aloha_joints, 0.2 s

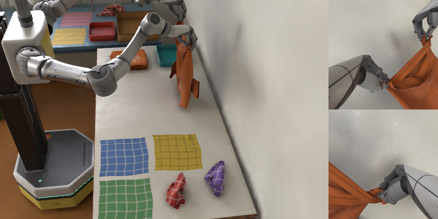R joints 82 55 -58 94 41 -68 62, 831 -206 433, 45 0 -89, 89 0 45, 0, tips 17 40 135, 25 55 136, 6 55 137, -11 51 131. L joints 99 52 -82 89 59 -39 56, 831 62 433, 41 -20 -89, -80 39 -45, 0, tips 17 -44 135, 26 -53 136, 5 -53 135, -11 -51 131. Torso joints 676. Base. Camera 507 -1561 1288, 11 73 -68, 99 -13 2
[1.734, 0.905, -1.440, 1.561, 1.028, -0.674, 0.974, 0.00, 0.017, -0.044, 0.135, 0.026, -0.053, 0.136, 0.005, -0.053, 0.135, -0.011, -0.051, 0.131, 1.435, 0.952, -1.009, 1.640, 0.714, -1.194, 1.082, 0.00, 0.017, 0.040, 0.135, 0.025, 0.055, 0.136, 0.006, 0.055, 0.137, -0.011, 0.051, 0.131, 0.676, 0.000, 0.000, 0.000]

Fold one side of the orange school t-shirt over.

[1.722, 0.934, -1.440, 1.641, 1.019, -0.709, 1.001, 0.00, 0.024, -0.090, 0.107, 0.017, -0.026, 0.120, 0.005, -0.039, 0.127, -0.011, -0.051, 0.131, 1.417, 0.983, -1.009, 1.714, 0.750, -1.233, 1.104, 0.00, 0.024, 0.087, 0.107, 0.018, 0.027, 0.121, 0.005, 0.037, 0.126, -0.011, 0.052, 0.131, 0.676, 0.000, 0.000, 0.000]
